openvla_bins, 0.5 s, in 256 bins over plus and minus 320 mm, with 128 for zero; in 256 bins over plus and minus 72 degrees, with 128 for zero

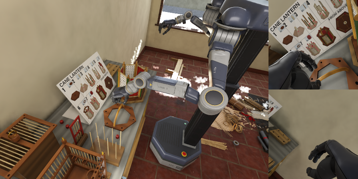R 246 -504 1232, -44 65 62, -89 -39 -22, 19, tips 15 30 124, 24 64 126, 7 64 125, -10 40 66, -22 39 59. L -83 73 825, -9 75 65, 95 25 -16, 30, tips 15 -24 124, 24 -69 125, 7 -70 126, -10 -40 66, -22 -39 60. Base. Camera 735, 9 -75 -65

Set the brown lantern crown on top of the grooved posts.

128 128 128 128 128 128 51 128 128 128 128 128 128 128 128 128 128 128 128 128 128 128 127 142 140 128 128 128 36 128 125 128 128 132 128 128 132 128 128 128 128 128 128 128 128 128 128
